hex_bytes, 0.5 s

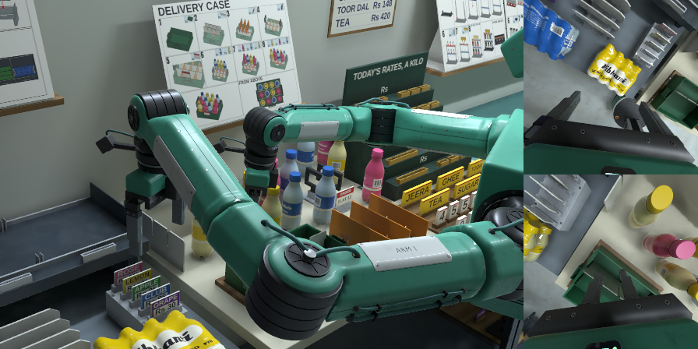R 28 743 1336, -8 99 -6, -1 6 100, 33. L -129 593 990, 1 100 0, 46 0 89, 110. Base. Camera 901, 3 43 90, 100 -7 0

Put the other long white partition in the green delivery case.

A5F7ED74F7EF8E9C6DB2B800800800800800800000800800800
